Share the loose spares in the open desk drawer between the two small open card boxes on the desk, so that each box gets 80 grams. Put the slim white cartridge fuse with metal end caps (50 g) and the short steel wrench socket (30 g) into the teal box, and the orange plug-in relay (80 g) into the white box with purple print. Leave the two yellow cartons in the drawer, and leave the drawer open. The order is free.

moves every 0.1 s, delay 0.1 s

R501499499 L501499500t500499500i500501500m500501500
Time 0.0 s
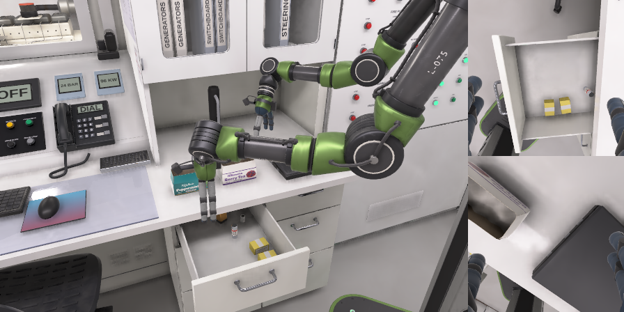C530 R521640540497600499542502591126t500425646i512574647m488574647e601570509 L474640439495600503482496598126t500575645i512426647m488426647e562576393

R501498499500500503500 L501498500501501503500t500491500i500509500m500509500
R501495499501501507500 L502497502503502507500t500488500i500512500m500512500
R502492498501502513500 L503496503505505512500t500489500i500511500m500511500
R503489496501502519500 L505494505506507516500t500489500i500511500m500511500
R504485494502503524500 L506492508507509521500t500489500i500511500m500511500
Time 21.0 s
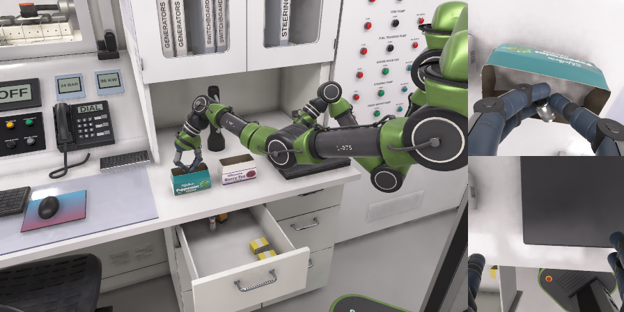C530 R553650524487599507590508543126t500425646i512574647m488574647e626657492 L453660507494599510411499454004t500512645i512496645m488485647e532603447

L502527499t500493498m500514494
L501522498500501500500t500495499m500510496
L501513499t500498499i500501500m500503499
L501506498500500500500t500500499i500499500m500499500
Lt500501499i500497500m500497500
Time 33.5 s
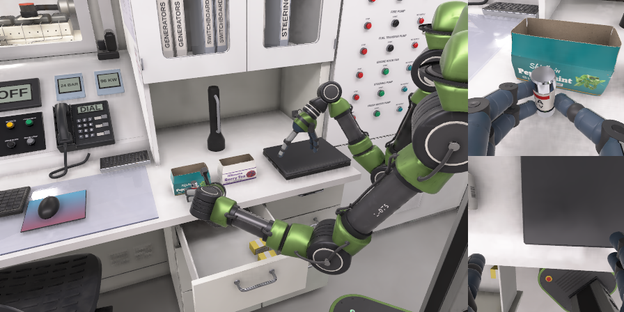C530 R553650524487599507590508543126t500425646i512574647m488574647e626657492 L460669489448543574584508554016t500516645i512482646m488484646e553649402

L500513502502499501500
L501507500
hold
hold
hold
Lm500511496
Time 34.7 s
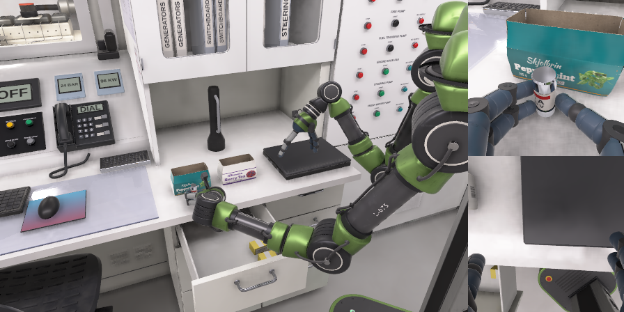C530 R553650524487599507590508543126t500425646i512574647m488574647e626657492 L460672489447541574583507555020t500519645i512480647m488482647e553649402

Lt500505500i500496500m500495500
Li500498500
hold
Lt500501500
Lt500504500i500497500m500496500
L501498500498500498500
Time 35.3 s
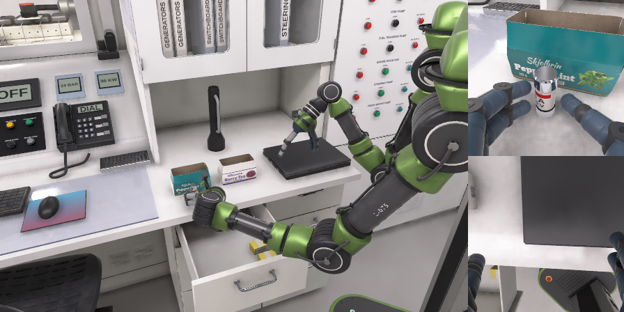C530 R553650524487599507590508543126t500425646i512574647m488574647e626657492 L460672489447541574583507555031t500524645i512476647m488477647e553649402

L500497500496499496500
L500494501493498494500m500499500
L500493501491498492500
L500491501489497490500
L500490501487497487500
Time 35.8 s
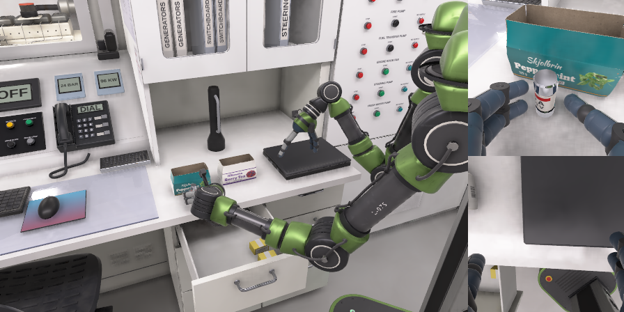C530 R553650524487599507590508543126t500425646i512574647m488574647e626657492 L460671490449551570583506556037t500528645i512474647m488474647e551647404

L501490502486496486500
L500489502485496485500
L500490502485496486500
L500490501485497486500
L500491501487497487500
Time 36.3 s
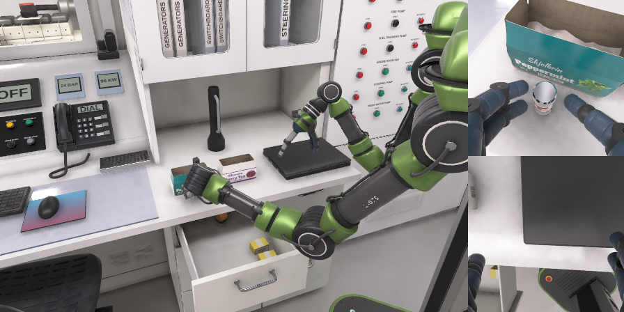C530 R553650524487599507590508543126t500425646i512574647m488574647e626657492 L460668490458573554580501560037t500528645i512473647m488474647e543641410

L500491502488497488500
L500492501490497490500
L500493501491498492500
hold
L501497500497500497500
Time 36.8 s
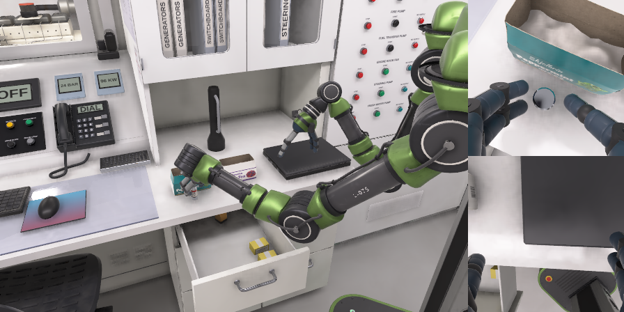C530 R553650524487599507590508543126t500425646i512574647m488574647e626657492 L460665490469586540578499563037t500528645i512473647m488474647e536635415

hold
hold
hold
L501502500500499501500t500497500i500503500m500502500
L501503500500498501500t500497499i500503499m500503499
L501503500t500497500i500503500m500503500
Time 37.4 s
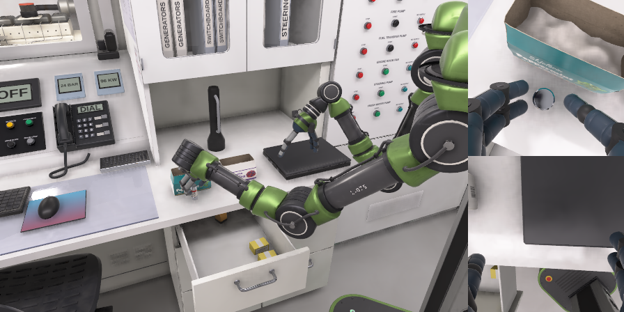C530 R553650524487599507590508543126t500425646i512574647m488574647e626657492 L460665491470588538577499563035t500526645i512475647m488474647e536635416

Lt500496500i500505500m500505500
hold
Lt500496500i500505500m500505500
Lt500496500i500505500m500505500
Lt500496500i500505500m500505500
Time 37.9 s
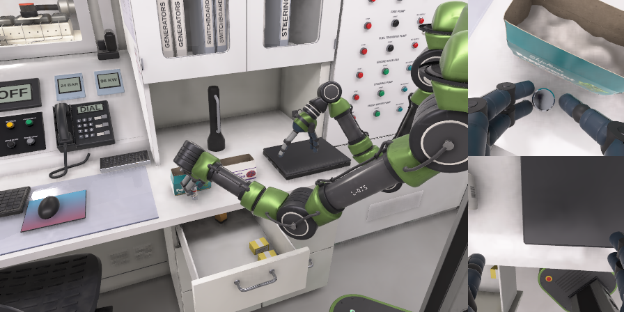C530 R553650524487599507590508543126t500425646i512574647m488574647e626657492 L460666491469587538577499564023t500521645i512481647m488480646e537635416

Lt500496500i500505500m500505500
Lt500496500i500505500m500505500
Lt500501500i500505500m500505500
Lt500497499i500503499m500503499
Lt500491496i500505497m500505497
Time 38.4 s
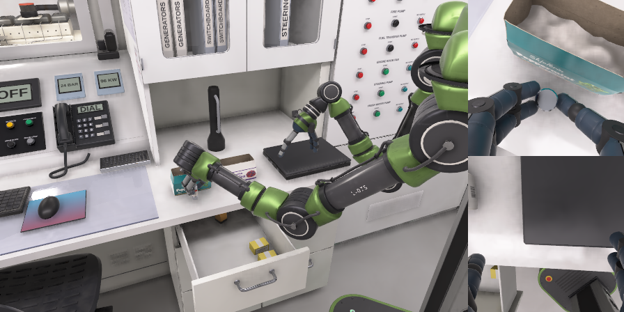C530 R553650524487599507590508543126t500425646i512574647m488574647e626657492 L460666491469587538577499564016t500519646i512486647m488486647e537635416

Lt500486494i500508496m500508496
Lt500487495
Lt500489496i500509497m500509497
hold
hold
L501490499
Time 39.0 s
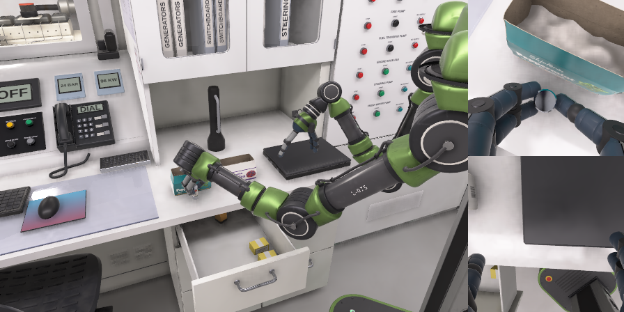C530 R553650524487599507590508543126t500425646i512574647m488574647e626657492 L460666491469587538577499564013t500516644i512486646m488486646e537635416

L501481499
L501471497503501502500
L501466496506503504500
L501462495510505507500
L501460498513508509500
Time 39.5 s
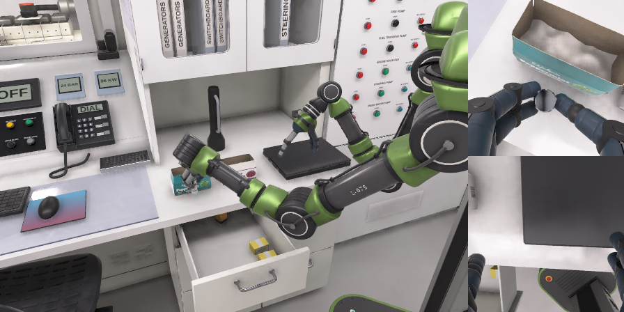C530 R553650524487599507590508543126t500425646i512574647m488574647e626657492 L460657490468585542578499563013t500516644i512486646m488486646e536635415

L498460508514511509500
L495463521513513508500
L492471535507516504500
L491481544500517501500
L493491541493516497500
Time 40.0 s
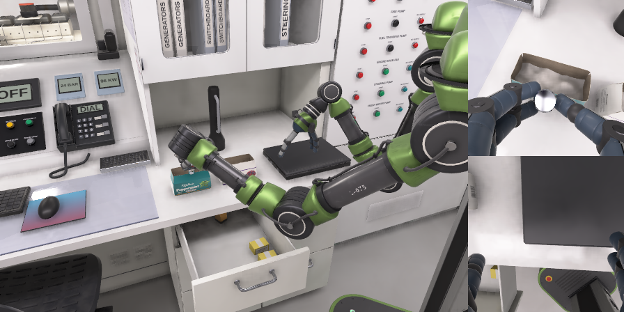C530 R553650524487599508590508543126t500425646i512574647m488574647e626657492 L458642498469573560588498548013t500516644i512486646m488486646e530628418

L497497533488514495500
L500499521486511495500
L503499513486509495500
L504499506487507496500
L505499503488505497500
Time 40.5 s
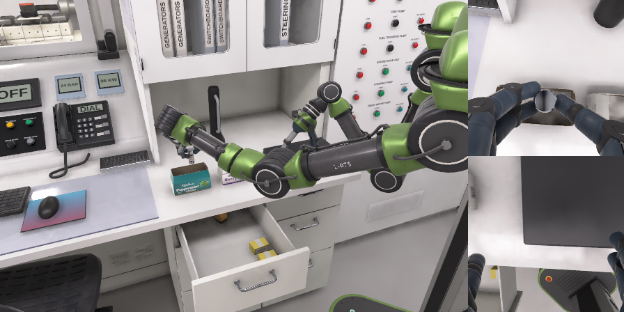C530 R553650524487599507590508543126t500425646i512574647m488574647e626657492 L457641509484583553595498532013t500516644i512486646m488486646e521610428

L505502501491504498500
L504506500494502499500
L503506499497501499500
hold
hold
